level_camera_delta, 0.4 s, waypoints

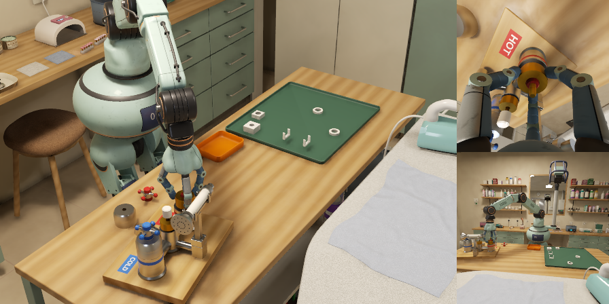R -126 883 1184, 0 100 0, 96 0 -29, 42, tips 0 -29 146, 24 15 146, -25 15 146. Base. Camera 996, -1 54 84, 100 2 0

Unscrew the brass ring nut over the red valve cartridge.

R500499500500398500486t500511497i486491494m513492495 B500500500
